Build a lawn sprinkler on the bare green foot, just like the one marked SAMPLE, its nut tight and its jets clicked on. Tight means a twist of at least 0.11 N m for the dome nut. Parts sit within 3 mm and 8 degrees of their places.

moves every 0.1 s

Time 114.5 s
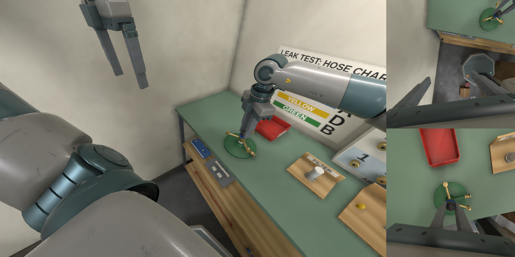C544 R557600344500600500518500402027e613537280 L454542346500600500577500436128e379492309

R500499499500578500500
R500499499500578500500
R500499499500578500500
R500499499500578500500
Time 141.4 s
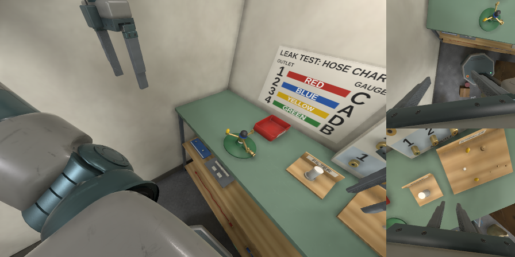C544 R613593275500600500497500400036e657540203 L454542346500600500577500436128e378492310

R550508444
R549512446
R544521452
R536529459
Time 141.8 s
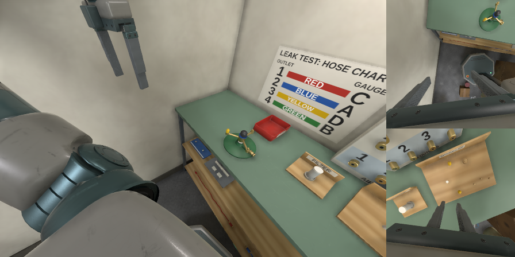C544 R629596259499600500497500400036e657545180 L454542346500600500577500436128e379492310

R524533471
R514530483e496511475
R506520492
hold
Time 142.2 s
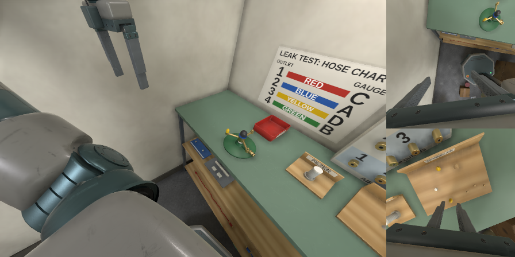C544 R635605252499600500497500400036e655550170 L454542346500600500577500436128e378492311

hold
hold
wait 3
R499499500
R499499501
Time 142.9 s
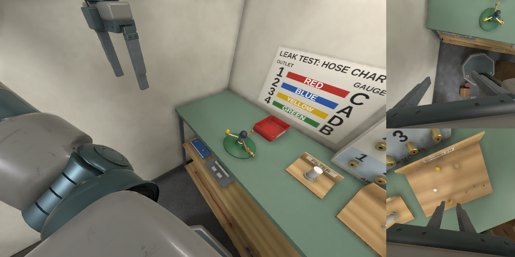C544 R635607251500600500497500400036e655550170 L454542346500600500577500436128e378492311

hold
hold
hold
hold
R499507499500500500495
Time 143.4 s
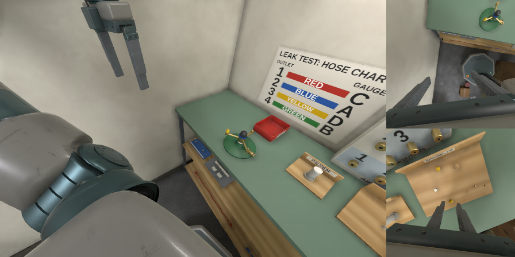C544 R635607252500600500497500400036e655550170 L454542346500600500577500436128e378492311

R500514499
R500522498
R500525499
R500524499
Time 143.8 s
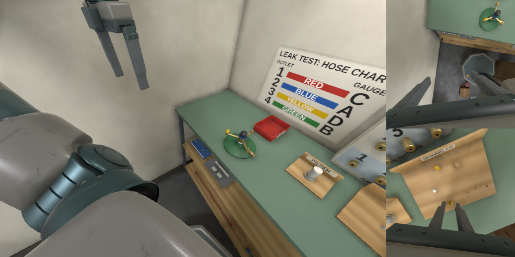C544 R635612252500600500497500400031e655552170 L454542346500600500577500436128e378492311

R499520499
R499512499
hold
hold
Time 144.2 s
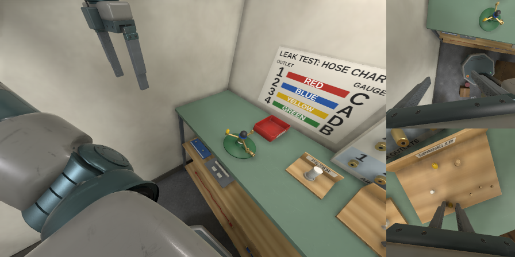C544 R635618251500600499497499400031e655554169 L454542346500600500577500436128e378492311

hold
hold
R500499499501500500469
hold
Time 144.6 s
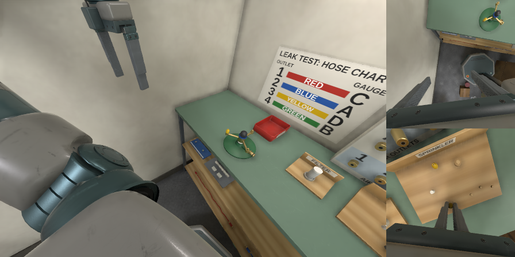C544 R635618251500600500497500400015e655554169 L454542346500600500577500436128e378492311

hold
hold
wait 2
R499496500
R499490500
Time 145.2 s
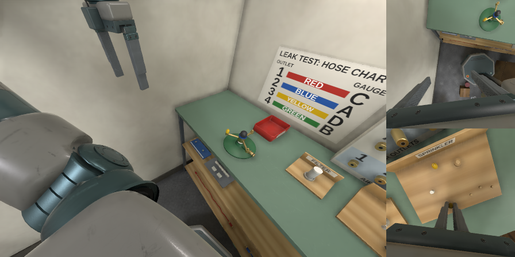C544 R635618251500600500497500400015e655554169 L454542346500600500577500436128e378492311

R499481500
R500473499
R500470499
R500472499
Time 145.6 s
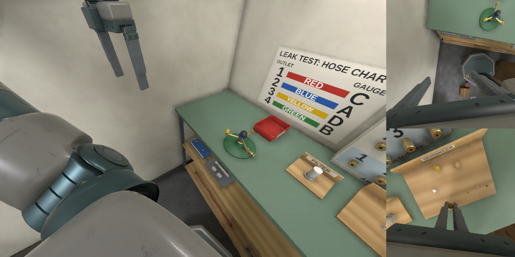C544 R635611251500600501497501400015e655552169 L454542346500600500577500436128e378492311

R499479499
R499488499
hold
hold
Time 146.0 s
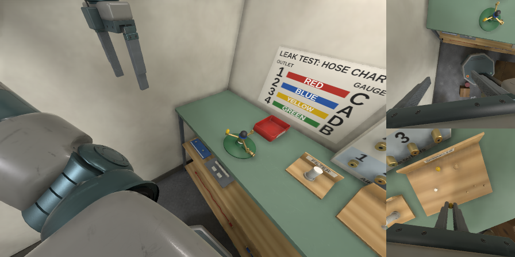C544 R635606251500600500497500400015e655550169 L454542346500600500577500436128e378492311

hold
hold
R498490501e500492505
R496481505
R489471517
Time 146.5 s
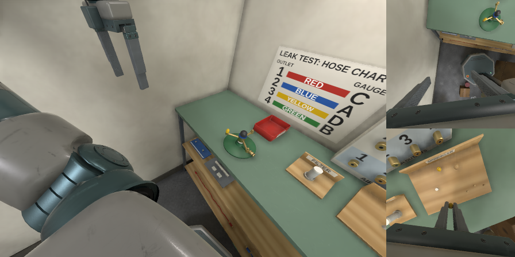C544 R635604252500600500497500400015e655549170 L454542346500600500577500436128e378492311

R481468530
R472471544
R465478554499500500500
R461485560e503486577
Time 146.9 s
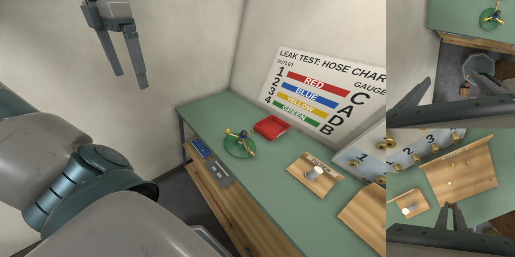C544 R626594266500600500497500400015e657544185 L454542346500600500577500436128e379492310

R459489562e498487580
R459491563e493486579
R459492563
R459493563
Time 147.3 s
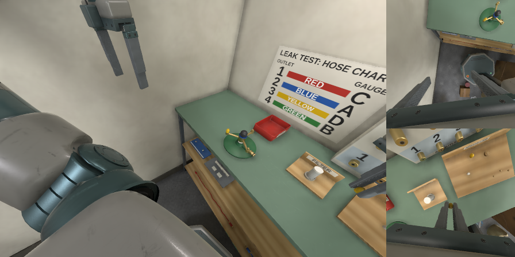C544 R615592283500600499497499400015e656539210 L454542346500600500577500436128e379492310

R459494563
R459493563
R460493563
R460493563
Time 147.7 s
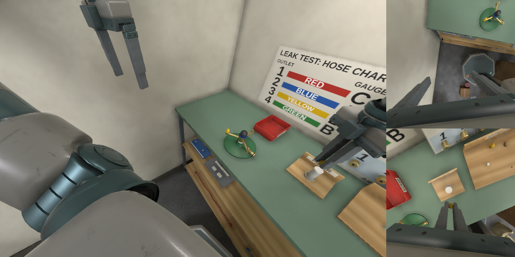C544 R601590305500600499497499400015e649537234 L454542346500600500577500436128e379492310

R460493562e466490564
R459493562
R459493562
R460493563
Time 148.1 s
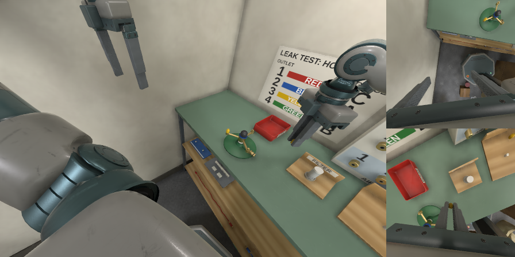C544 R589588325500600499497499400015e638534254 L454542346500600500577500436128e379492310

R460494563
R460495563
R461499561
R466512553
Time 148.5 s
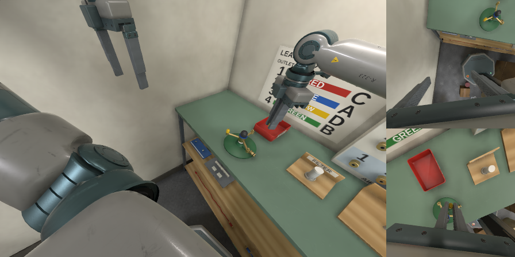C544 R578587342500600498497498400015e622532271 L454542346500600500577500436128e379492310

R473525542
R483532527
R492531514
R497521505
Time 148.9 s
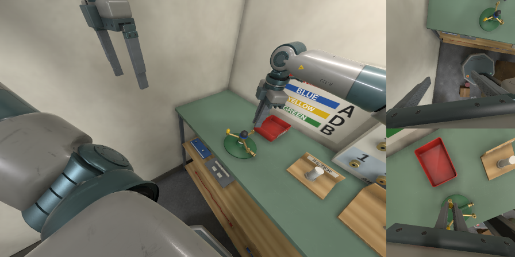C544 R571596353500600499497499400015e613537280 L454542346500600500577500436128e379492309

hold
hold
R500500499
hold
hold
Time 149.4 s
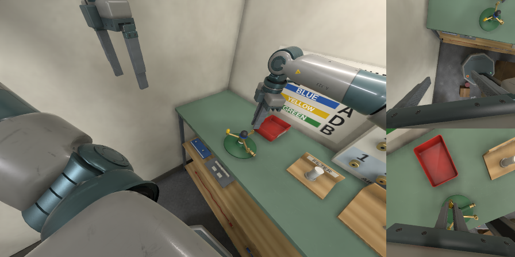C544 R570598354500600500497500400015e613539280 L454542346500600500577500436128e379492310

hold
hold
R500499498
R501499497
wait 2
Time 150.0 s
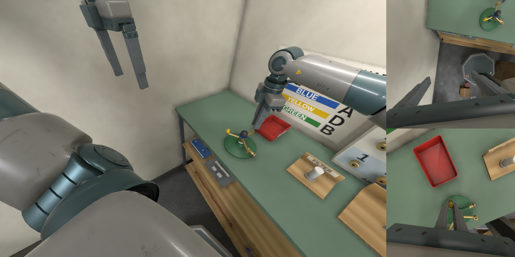C544 R571598354500600500497500400015e613539280 L454542346500600500577500436128e379492310

hold
hold
R499504500
R499510500
R499514500
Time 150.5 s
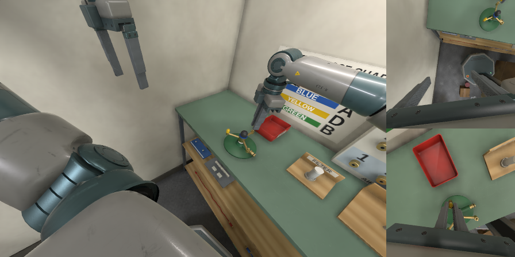C544 R571599354500600500497500400015e613539280 L454542346500600500577500436128e379492310

R500514500
R500513499
R500511499
R500510499
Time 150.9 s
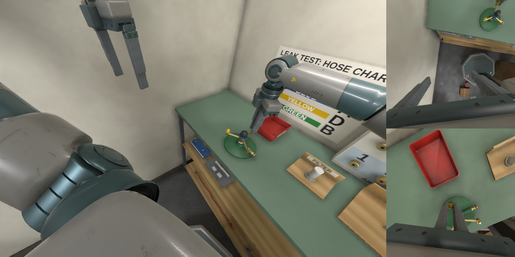C544 R570603354500600500497500400015e613542280 L454542346500600500577500436128e379492310

R500508499
R500506499
hold
hold
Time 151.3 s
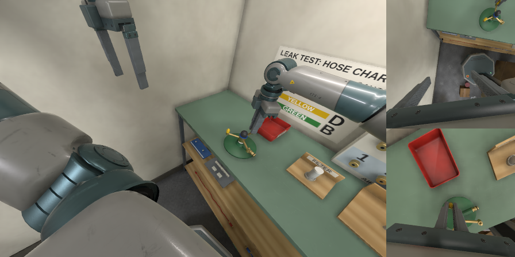C544 R571606354500600500497500400015e613543281 L454542346500600500577500436128e379492310

hold
R500499498
R501497498
R501494497
R501493497
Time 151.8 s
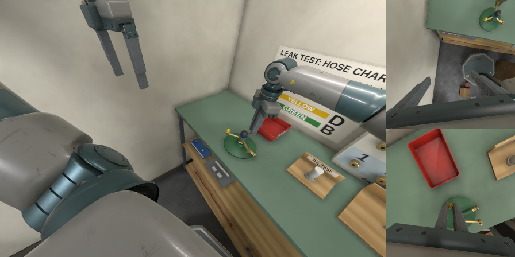C544 R571605354500600500497500400014e613543280 L454542346500600500577500436128e379492310

hold
hold
hold
R500499498
R500501498
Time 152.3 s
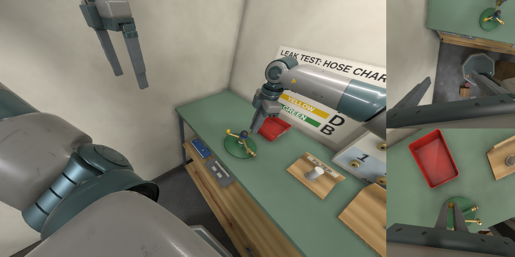C544 R571604354500600500497500400014e614542280 L454542346500600500577500436128e379492309

R500503498
R500504498
R500504498
hold
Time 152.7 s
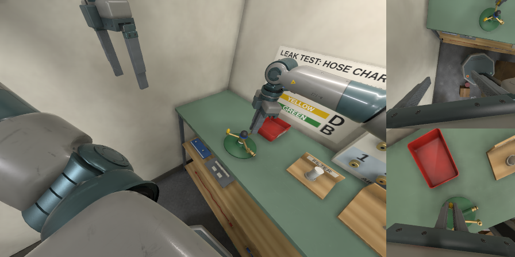C544 R571605354500600500497500400014e614543280 L454542346500600500577500436128e379492310

hold
hold
R500501498500500500522
hold
hold
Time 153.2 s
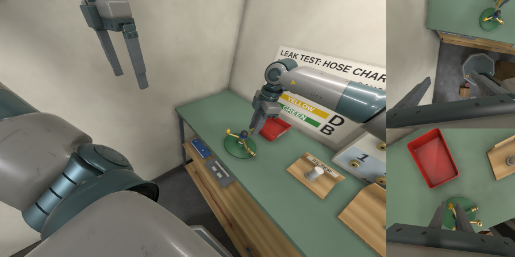C544 R571606354500600500497500400037e614543280 L454542346500600500577500436128e379492310

hold
R500499499
hold
R500494499
R500485499
R502470497
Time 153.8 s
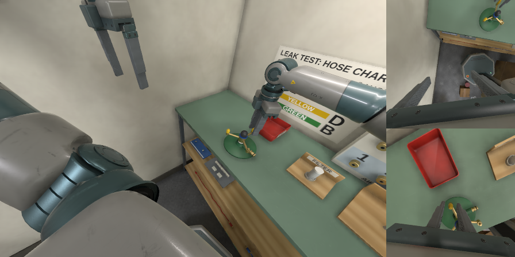C544 R571605354500600500497500400036e614543280 L454542346500600500577500436128e379492310

R504455494501499500500
R514449485501497500500
R526453473500495500500
R539466461500493500500
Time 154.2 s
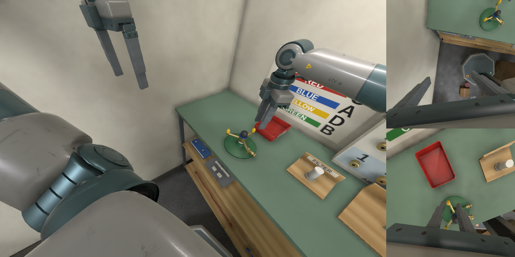C544 R574591350500600500499500400036e617535277 L454542346500600500577500436128e379492309

R548482452500491500500
R553494447500490500500
R555501445499490500500
R555504444499490500500
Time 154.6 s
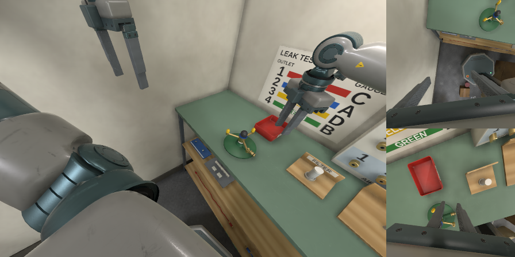C544 R587587338500600501508501400036e631534262 L454542346500600500577500436128e379492310

R555505445499490500500
R555506445499490500500
R555505445499490500500
R555505444499490500500e532507438
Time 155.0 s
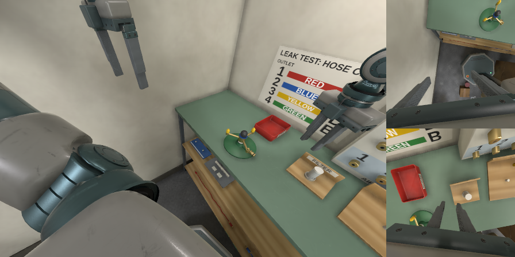C544 R606589319500600501520501402036e644537244 L454542346500600500577500436128e379492310

R555505444499489500500
R555506444499489500500
R554505445499489500500
R554506445500490500500
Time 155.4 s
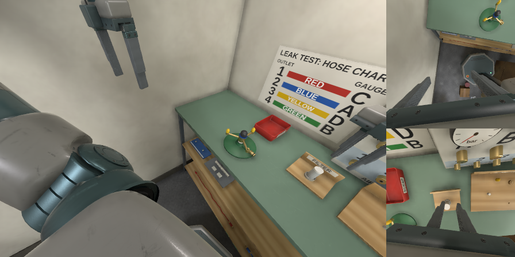C544 R623591303500600500531500405036e653540224 L454542346500600500577500436128e378492310

R555505445500490500500
R555505444500490500500
R555505444499490500500e508508438
R554507445499490500500e505507439
